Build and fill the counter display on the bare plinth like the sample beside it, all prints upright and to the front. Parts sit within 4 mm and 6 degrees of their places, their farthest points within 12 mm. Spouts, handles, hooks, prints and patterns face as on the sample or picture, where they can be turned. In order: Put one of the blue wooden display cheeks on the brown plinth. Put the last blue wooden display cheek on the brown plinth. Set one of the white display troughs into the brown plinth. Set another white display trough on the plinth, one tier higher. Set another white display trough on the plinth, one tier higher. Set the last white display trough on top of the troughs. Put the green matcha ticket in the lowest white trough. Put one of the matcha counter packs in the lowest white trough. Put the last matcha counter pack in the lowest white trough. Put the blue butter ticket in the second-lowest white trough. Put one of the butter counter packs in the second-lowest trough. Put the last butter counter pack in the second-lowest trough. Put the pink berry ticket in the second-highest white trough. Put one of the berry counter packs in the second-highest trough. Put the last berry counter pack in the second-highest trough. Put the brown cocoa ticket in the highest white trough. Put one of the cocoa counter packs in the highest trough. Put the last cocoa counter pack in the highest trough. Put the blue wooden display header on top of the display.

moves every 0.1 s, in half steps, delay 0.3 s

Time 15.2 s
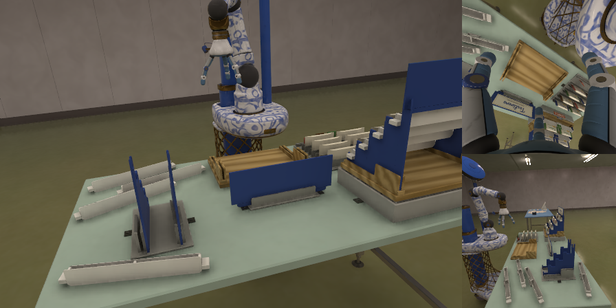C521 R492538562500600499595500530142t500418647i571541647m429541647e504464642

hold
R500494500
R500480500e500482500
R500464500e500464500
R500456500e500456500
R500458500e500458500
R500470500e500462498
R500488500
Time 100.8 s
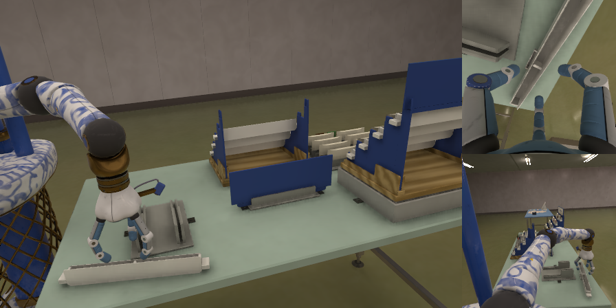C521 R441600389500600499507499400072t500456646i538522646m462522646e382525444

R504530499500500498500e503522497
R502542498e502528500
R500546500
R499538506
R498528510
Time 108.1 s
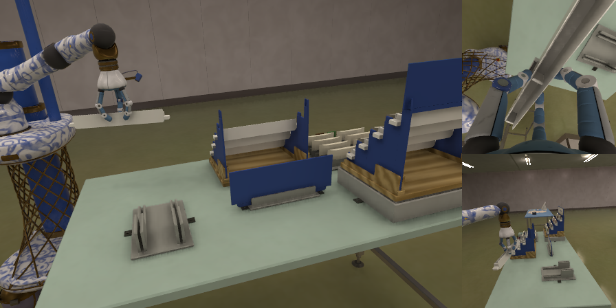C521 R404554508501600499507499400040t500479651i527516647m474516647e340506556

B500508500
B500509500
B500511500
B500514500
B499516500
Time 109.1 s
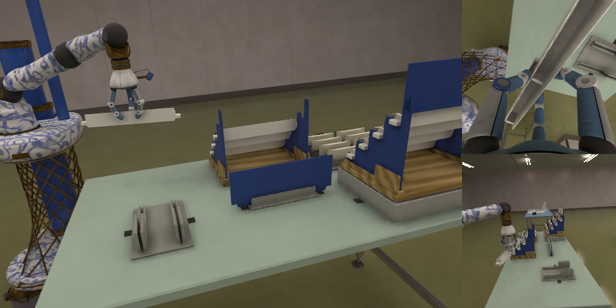C521 R415554511501600499507499400040t500479651i527516647m474516647e352506559

B500526500
B499528500
B499529500
B500531501
B500533501
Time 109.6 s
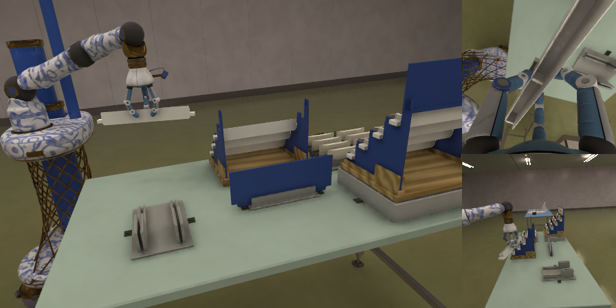C521 R428554514500600499507499400040t500479651i527516647m474516647e365506563

B500534500
B499535500
B499537500
B499538500
B500539501
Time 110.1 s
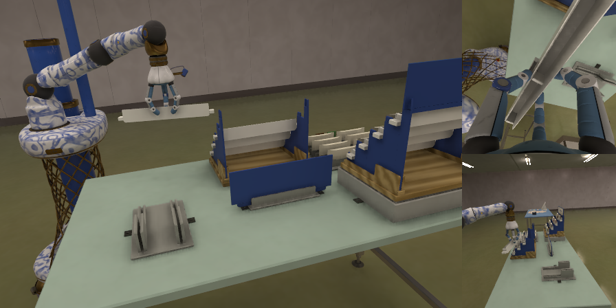C521 R446554520500600499507499400040t500479651i527516647m474516647e383506568

B500540501
B500542500
B499543500
B499544501
B499544501
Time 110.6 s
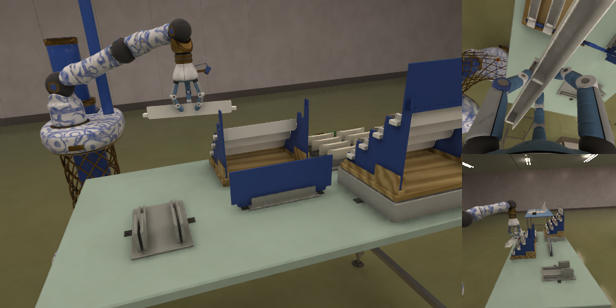C521 R467554526500600499508499400040t500479651i527516647m474516647e404506574

B500545500
B500546500
B499547501
B499547501
B500547500
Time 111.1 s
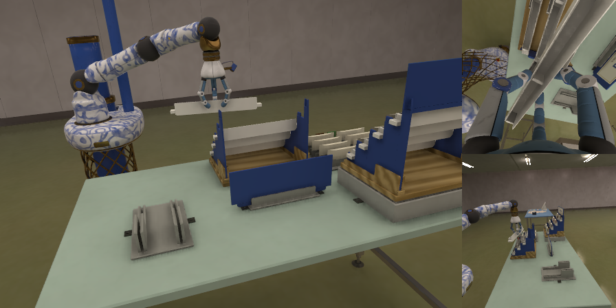C521 R490554533501600499508499400040t500479651i527516647m474516647e428506581

B500548500
B499549501
B499549501
B499548500
B500549500
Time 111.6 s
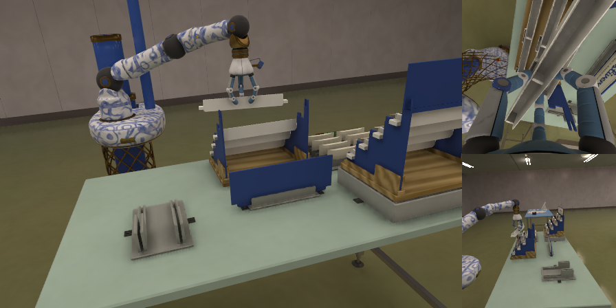C521 R516554541500600499508499400040t500479651i527516647m474516647e453506589

B500549501
B499550501
B499549500
B499548500
B500548501
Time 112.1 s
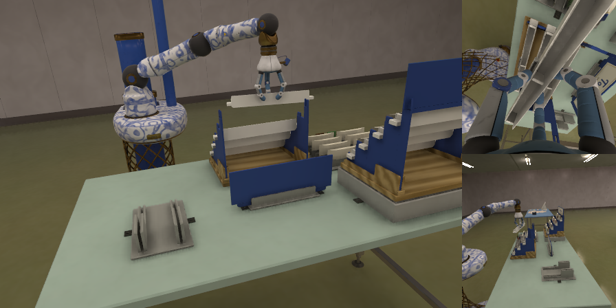C521 R542555549500600499508499400040t500479651i527516647m474516647e479506597

B500549501
B499548500
B499547500
B499546501
B500546501
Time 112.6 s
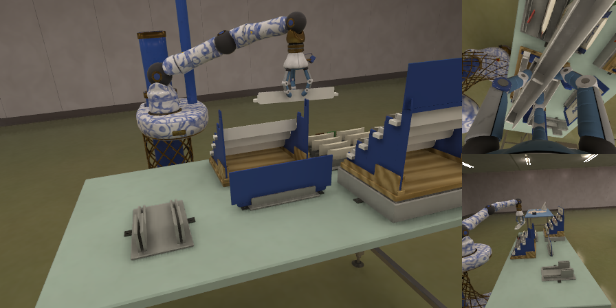C521 R568554557500600499508499400040t500479651i527516647m474516647e505506605

B500545500
B499544500
B499543500
B499542501
B500541501
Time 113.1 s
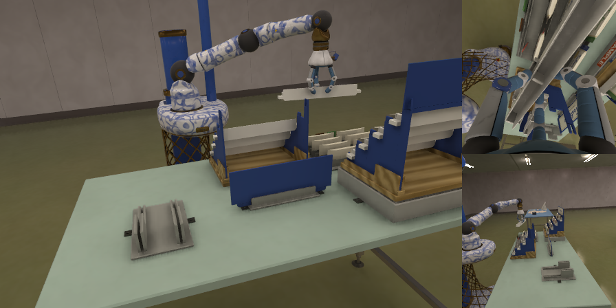C521 R592554564500600499508499400040t500479651i527516647m474516647e529506612

B500540500
B500539500
B499538501
B499536501
B499535500
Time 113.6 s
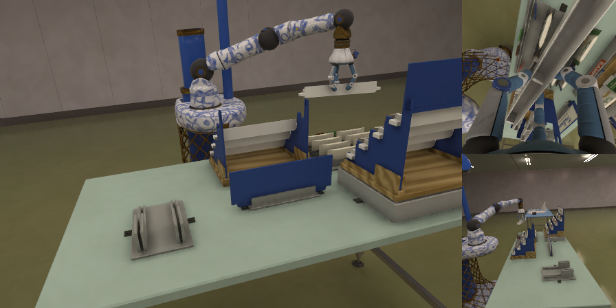C521 R614554571500600499509499400040t500479651i527516647m474516647e551506619

B500533500
B500532500
B500531500
B500529500
B500527501
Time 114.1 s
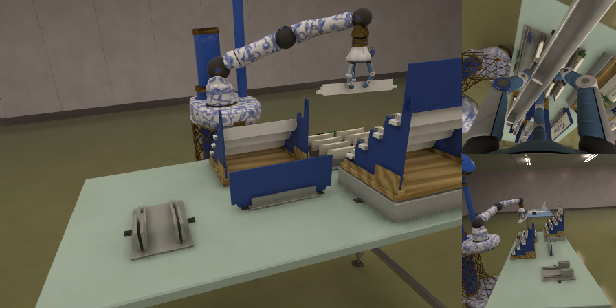C521 R633554577500600499509499400040t500479651i527516647m474516647e569506625

B499525501
B499524500
B500522500
B500520500
B500519500
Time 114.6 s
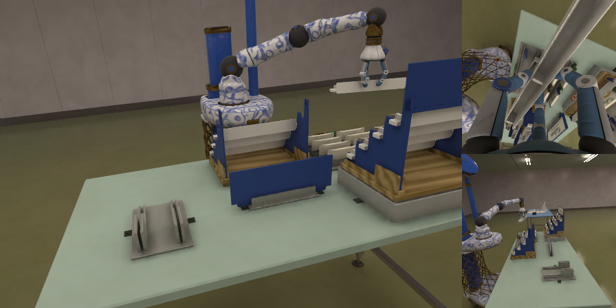C521 R647554582500600499509499400040t500479651i527516647m474516647e583506629

B500517500
B500515500
B500513500
B500511500
B500509501
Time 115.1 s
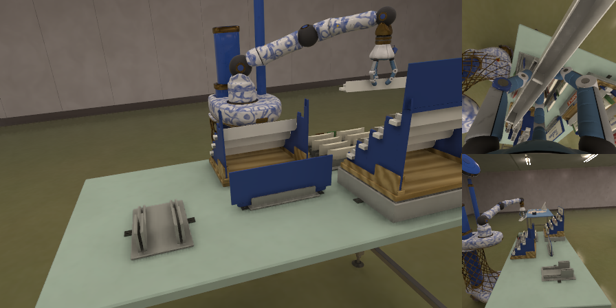C521 R658554585500600499509499400040t500479651i527516647m474516647e593506632

B499507500
B499505500
hold
hold
hold
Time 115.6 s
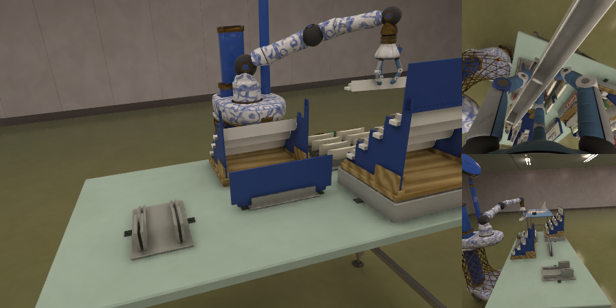C521 R662554587500600499509499400040t500479651i527516647m474516647e597506633

hold
R498496500
R495486497
R485476493
R460478479500498500500
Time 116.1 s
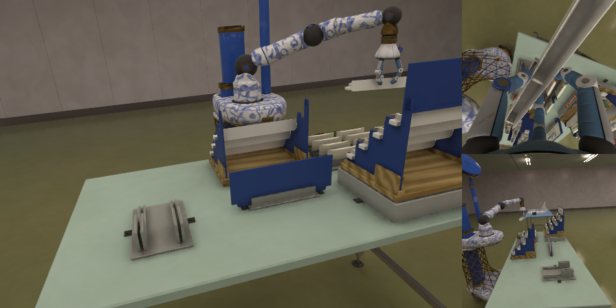C521 R663554587500600499509499400040t500479651i527516647m474516647e597506634

R433484467
R415490459502496500500
R408492454e487470522
R404492451502496502500e487474514
R404492451e485472503
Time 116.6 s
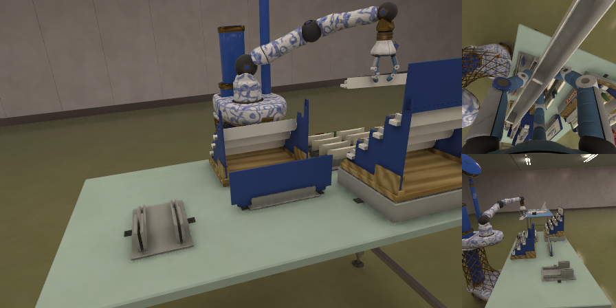C521 R652550581501600500510500401040t500479651i527516647m474516647e594498639

R402492450500496502500e483472494
R402492450500496502500e482474488
R404492451502496502500e483476482
R405492449e485478476
R405492449500498502500e484480472
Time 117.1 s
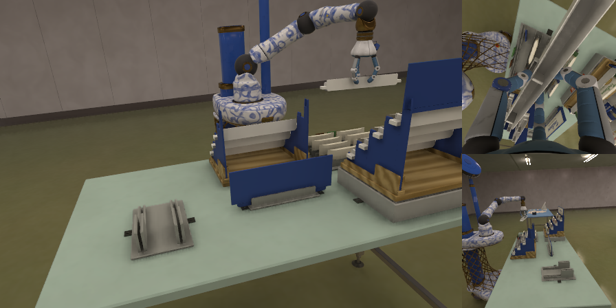C521 R626548568501600501514501401040t500479651i527516647m474516647e589490640

R404492451500496500500e482482470
R404492451502496500500e481484463
R404492451502496502500e480486459
R404492451e479488457
R406492451500496502500e476488452
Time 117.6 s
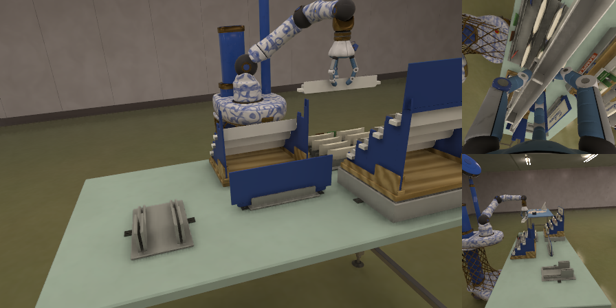C521 R600546554501600502517502402040t500479651i527516647m474516647e584484631

R404492451502496500500e474490449
R406494451e473494445
R406494451500496502500e471496445
R406492451500496502500e467498444
R404492451500496500500e464500439
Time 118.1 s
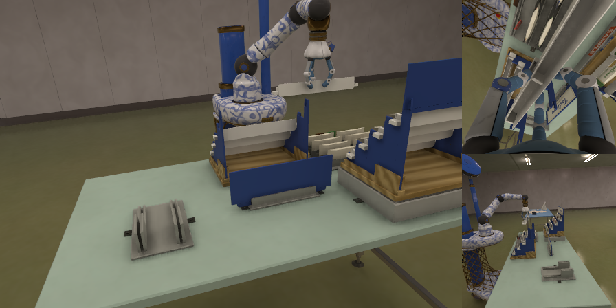C521 R573545540500600504520504402040t500479651i527516647m474516647e577481617

R406492451e460504438
R406492451500498502500e456506437
R406494451500496502500e452510437
R410508454500496500500e454516439
R417524458500496500500
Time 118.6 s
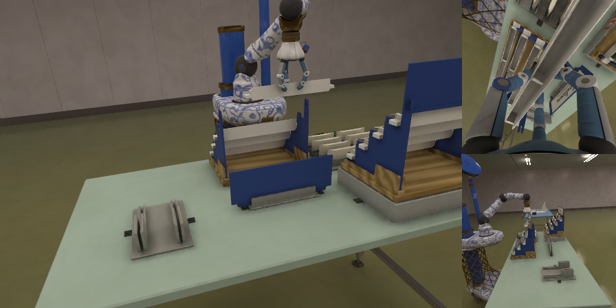C521 R547543526500600504524504403040t500479651i527516647m474516647e567482600

R441546469
R467562483
R485558493
R495540497
R500520500
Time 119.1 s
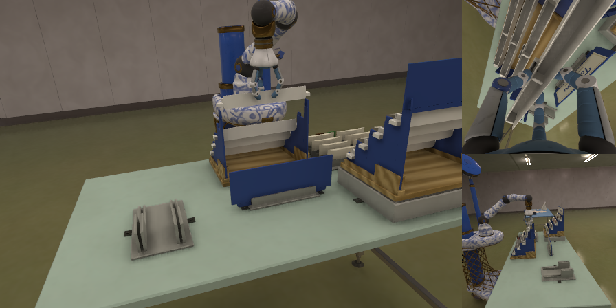C521 R527550515499600505527505404040t500479651i527516647m474516647e558487587

hold
R502500502
hold
hold
R500502490504500501500
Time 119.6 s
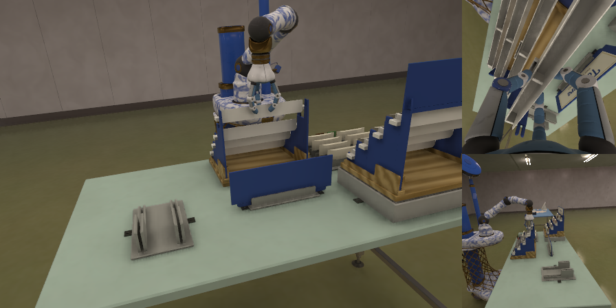C521 R525558515499600505527505404040t500479651i527516647m474516647e558489586

R501508484506500501500e495524476
R501516488
R501518496
R500520500
R500520500
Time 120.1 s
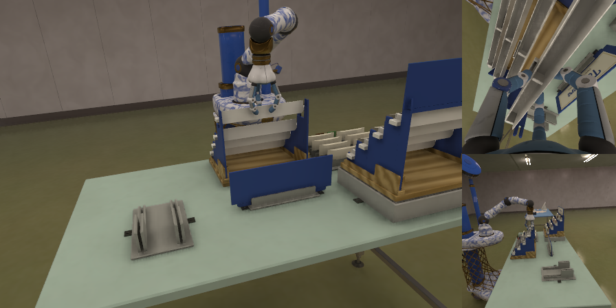C521 R526559513498600507526508404040t500479651i527516647m474516647e558492583

R500518500
R500514500
hold
hold
hold
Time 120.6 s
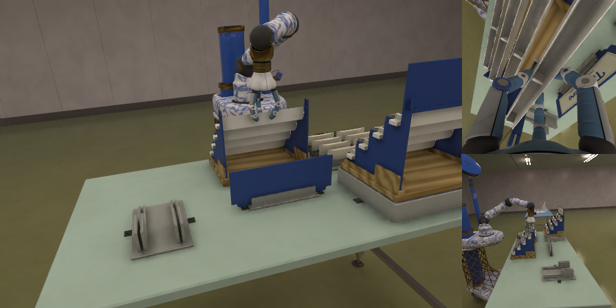C521 R526564512498600507526508404040t500479651i527516647m474516647e558494582

R500500500t500500498i509505500m491505500
Rt500493498
Rt500493498i510505501m490505501
Rt500493497i511506500m489506500
R500500500t500491499i507504500m493504500
Rt500496499i503502499m497502499
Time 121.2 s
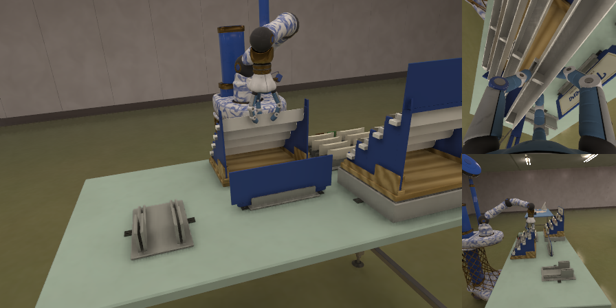C521 R526565512498600507526508404054t500473649i534520647m466520647e558494582

Rt500501500
Ri499499500m501499500
Rt500504499
hold
hold
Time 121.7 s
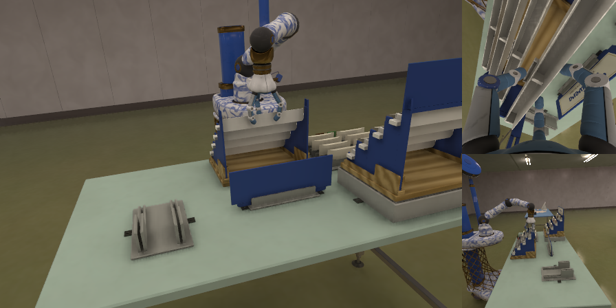C521 R526565512498600507526508404065t500469647i539523647m461523646e558494582

R500484500t500506500i495497500m505497500
R500466500t500505500i490495500m509494500
R503444505t500505500i489494500m510494500
R510432510t500505500i489494500m511494500e501478516
R534446530t500505500i489493500m511494500
R557474551498502500500i489493500m511494500
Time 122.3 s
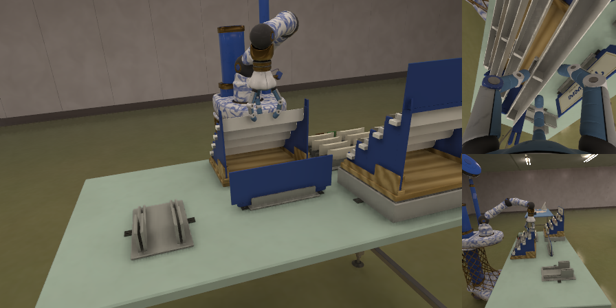C521 R526560512498600507527507404052t500476647i534519647m466519647e557491584

R570502564496502499500i497498499m503498499
R573524569496500499500t500505498i495497497m505497497e557482578
R574534567496500499500t500499500i497498500m502499500e557490578
R574536567496502499500t500499500m503498500e549490576
R573536569496502499500i498499501m502499501e543492577
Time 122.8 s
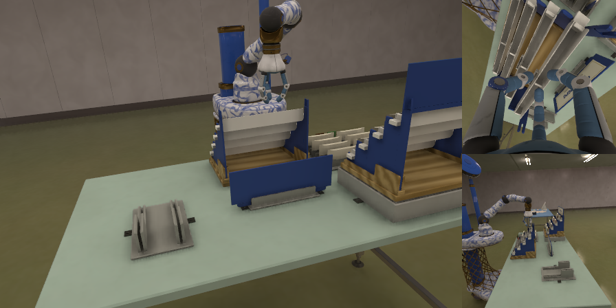C521 R539552524499600505526505403029t500481647i521512647m479512646e568483600

R574536567t500501500m500499500e537496577
R574534567498500500500t500504498i495497497m504498498e531500576
R574534567496500499500t500499500i499500500m501499500e528502578
R574534567496502499500t500501500i497499499m502499500e526504577
R574536567496502499500t500503499i495497498m505497498e523508574
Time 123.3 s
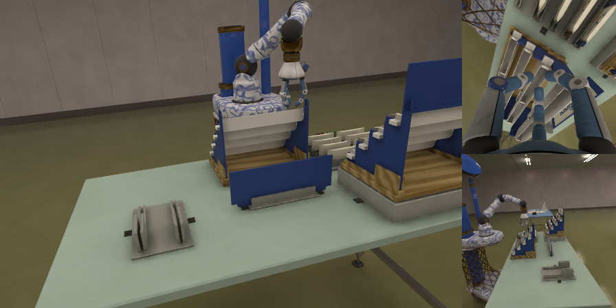C521 R559563543500600500525500403024t500482646i518510647m482510646e580482622

R574536567496500499500t500507497i492495496m508496496e521512574
R574536567497500497500t500498501i502501501m499500501e517514573
R574536567497502497500t500495502e513516572
R574536567496502499500m495503503e512520570
R574534567496500499500e510522570
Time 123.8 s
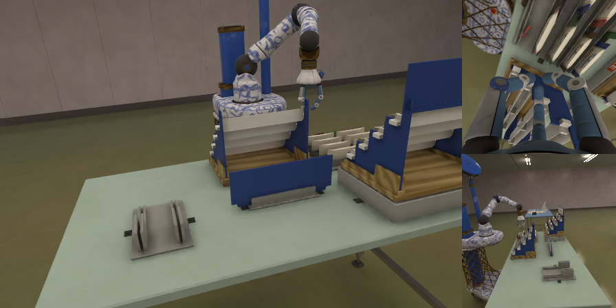C521 R580573562500600496524496403010t500487644i510506643m488507643e586484643

R574534567497500497500e506524567
R574536567497500497500e505526562
R570540564496500499500e504530556
R555550549496500499500e508532541
R538560535e511534523
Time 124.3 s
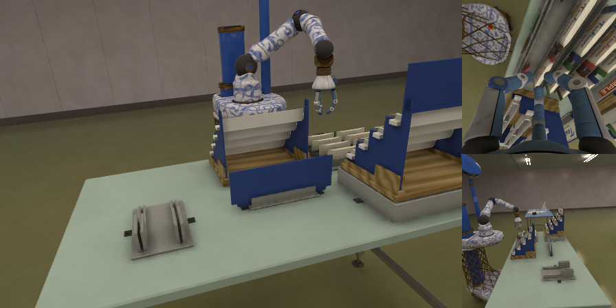C521 R599581578501600492523492403022t500481646i516509646m484509646e588490659

R521554519e513528507
R507538506500500498500e511518498
R500520500
hold
hold
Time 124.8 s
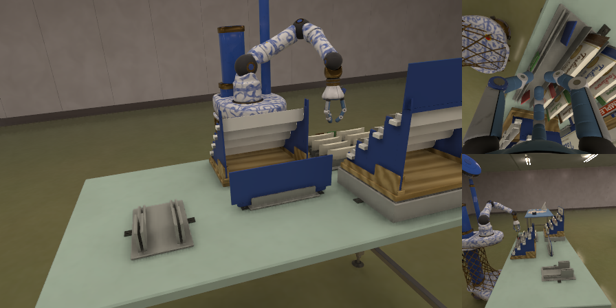C521 R612596591502599490523489403022t500481647i516509646m484510646e591500668

hold
hold
R498512502
R498526502500502498500
R500536502
R500540502
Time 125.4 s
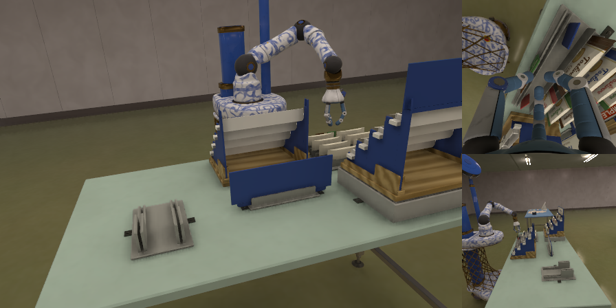C521 R612598591502599490523489403022t500481647i516509646m484510646e592500668

R499534504
R497524505e506516501
R497512503
R500504502
hold
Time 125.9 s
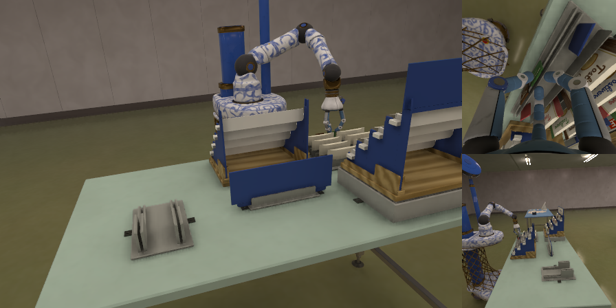C521 R612608591503599490522489403022t500481647i516509646m484510646e594504666

hold
Rt500503501i497499500m503498500
Rt500505499
Rt500505499
Rt500506498
Rt500506499
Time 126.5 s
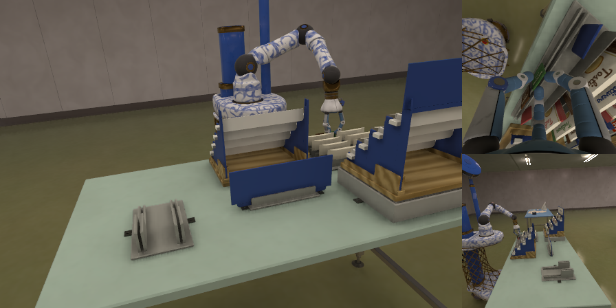C521 R611609592503599490522489403020t500482647i515509646m484509646e594505666

Rt500506499
Rt500506498
Rt500506498
Rt500506498i500498501m500499501
Ri500496501m501498501
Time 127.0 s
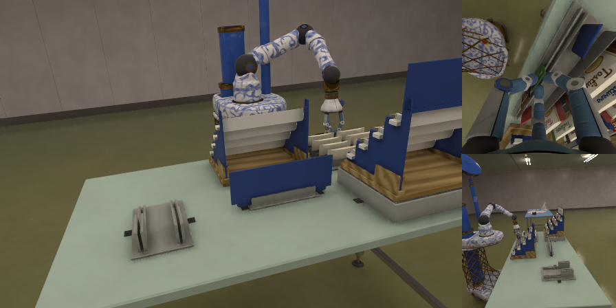C521 R611609592503599490522489403012t500490645i513509646m486508646e594505666

Ri500494500m501497500
Rm502496499
R500498500i499494498m501495498
R500484500i500496499
R498466500
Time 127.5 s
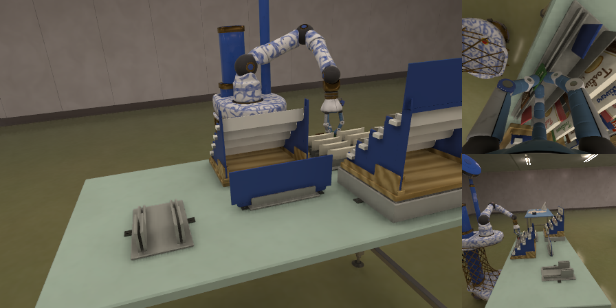C521 R611609592503599490522489403010t500492645i513508648m487509647e594505666

R492444498
R483428494e478460509
R462426488e476458505
R441438481502498500500e477456493
R420458473e480458477
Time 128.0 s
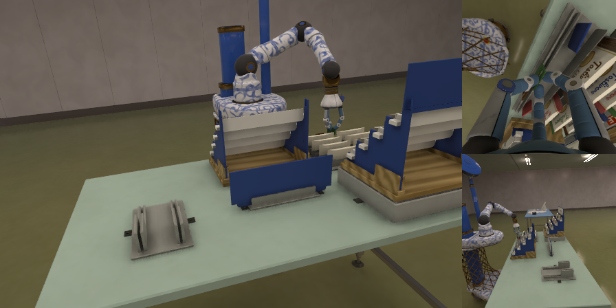C521 R610599591503599490522489403010t500492646i514507647m487508647e590498668

R407480468e486466468
R400494468e490472459
R398502468502498502500e494476450
R397502466e495478440
R397502466e493478435
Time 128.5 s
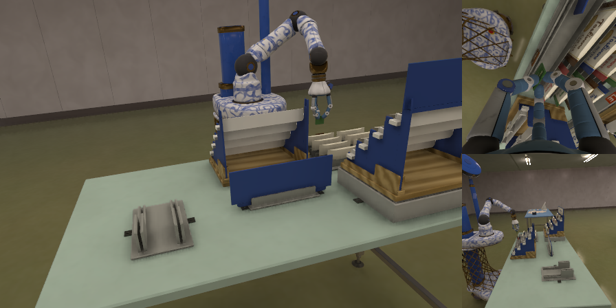C521 R590588585504599491523490403010t500492646i514507647m487508647e585487661

R397502466e492482431
R399502466500498502500e490484424
R399504466e485486417
R399504466e480490414
R399502466502498502500e474494411
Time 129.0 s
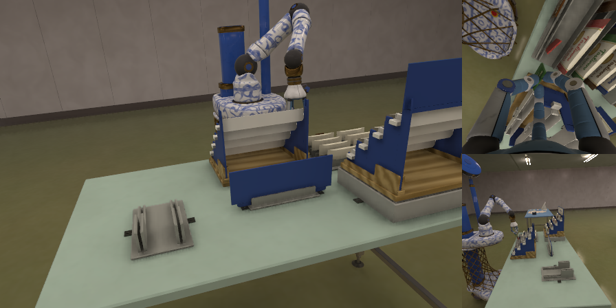C521 R562588575503600491524491403010t500492646i514507647m487508647e582480642

R397502466e470498410
R397502466e466502409
R401502466e462504412
R408506470e458508417
R422512475500498502500e462514428
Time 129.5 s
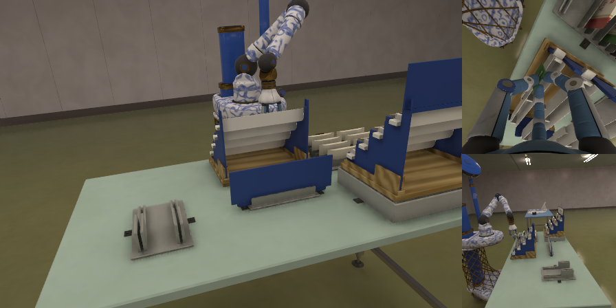C521 R534589566503600492526492404010t500492646i514507647m487508647e574478617

R450522483e474518447
R479528491e489518467
R494518499
hold
hold
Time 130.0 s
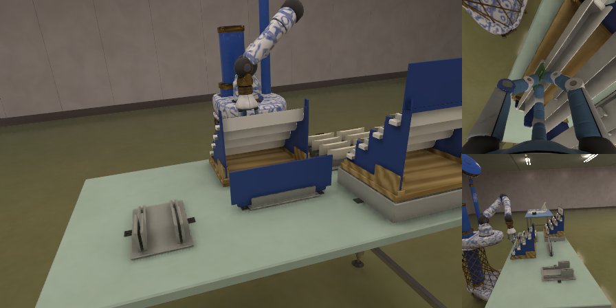C521 R514593559503600492527492404010t500492646i514507647m487508647e566482599

hold
R500502498496502499500
R501504494493502496500
R500504492489502496500
R500506492489502496500
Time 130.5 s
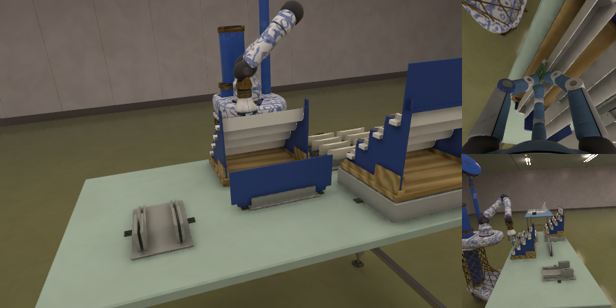C521 R513595559502600492526491404010t500492646i514507647m487508647e566482599

R499508494491500496500
R501510496
R498510498500500500500
R500510498504500501500
R500510498506500501500
